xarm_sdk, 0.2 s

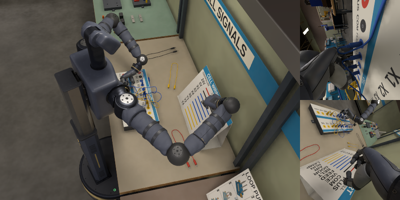R 458 -399 292, 27 5 -96, -14 99 1, 13, tips 17 27 106, 17 67 107, 6 43 74, -10 40 66, -22 39 60. L 231 108 78, -40 -70 -59, 87 -50 0, 1, tips 18 -35 106, 19 -56 108, 6 -46 62, -10 -43 55, -22 -42 50. Base. Camera -223 -896 1385, 33 52 -79, 85 -52 1
right.set_servo_cartesian([457.8, -399.1, 292.4, 179.5, 16.0, -172.1])
right.set_gripper_position(113)
right.move_thumb(17.2, 27.4, 106.3)
right.move_index(17.3, 66.8, 107.4)
right.move_middle(6.4, 43.3, 73.8)
right.move_ring(-10.1, 40.2, 66.0)
right.move_little(-21.6, 38.9, 59.7)
left.set_servo_cartesian([230.9, 108.2, 77.8, -179.9, 54.1, 60.4])
left.set_gripper_position(7)
left.move_thumb(17.7, -35.3, 105.9)
left.move_index(19.0, -56.4, 108.1)
left.move_middle(6.3, -45.6, 62.0)
left.move_ring(-10.5, -43.2, 55.3)
left.move_little(-22.2, -42.2, 50.3)
base.move(0.0, 0.0, 0.0)

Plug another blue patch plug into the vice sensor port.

right.set_servo_cartesian([458.3, -398.8, 292.3, 179.5, 15.9, -172.1])
right.set_gripper_position(116)
right.move_thumb(17.2, 27.3, 106.3)
right.move_index(16.9, 66.7, 107.3)
right.move_middle(6.4, 43.4, 74.0)
right.move_ring(-10.2, 40.1, 66.0)
right.move_little(-21.5, 39.0, 59.7)
left.set_servo_cartesian([231.4, 108.1, 76.4, -180.0, 54.0, 60.4])
left.set_gripper_position(0)
left.move_thumb(20.2, -50.7, 97.4)
left.move_index(21.9, -40.9, 97.6)
left.move_middle(6.3, -45.7, 62.0)
left.move_ring(-10.7, -42.9, 55.4)
left.move_little(-21.5, -41.3, 50.8)
base.move(0.1, 0.0, 0.0)
